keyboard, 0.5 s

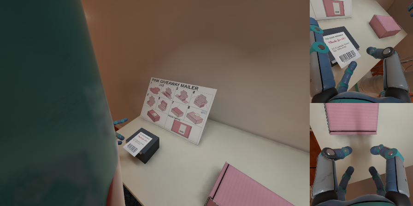R 392 284 -28, 3 96 27, 100 -3 -3, 53, tips 0 -33 123, 33 0 123, 0 33 123, -32 0 123. L -141 312 277, 90 44 -1, 42 -85 -31, 33, tips 0 23 123, 93 0 112, 0 -23 123, -94 0 111. Base. Head 60 30. Camera 459, -1 48 88, 100 2 0

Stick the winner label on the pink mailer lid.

L> a46 f17 w10 k14 q12 l6
